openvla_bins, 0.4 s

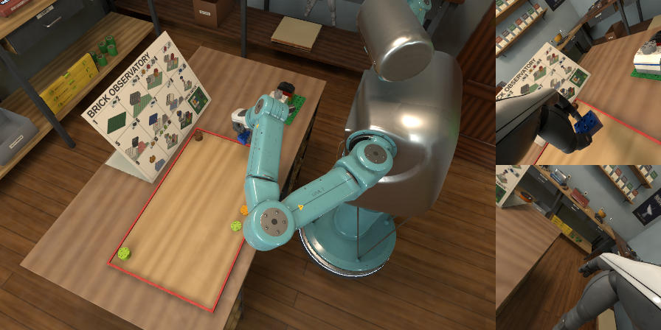R 283 -575 1202, -1 55 83, -82 -48 31, 96, tips 15 -12 123, 21 106 124, 4 106 125. L -11 -91 960, -1 56 83, 72 58 -38, 14, tips 15 -27 124, 16 -68 125, 7 -45 63. Base. Camera 888, 1 -55 -83

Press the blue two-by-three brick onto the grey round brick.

128 128 128 128 128 128 255 128 128 128 128 128 128 128 128 128 160 70 166 129 118 112 0 128 128 128 128 128 128 128 128 128 128 128 128
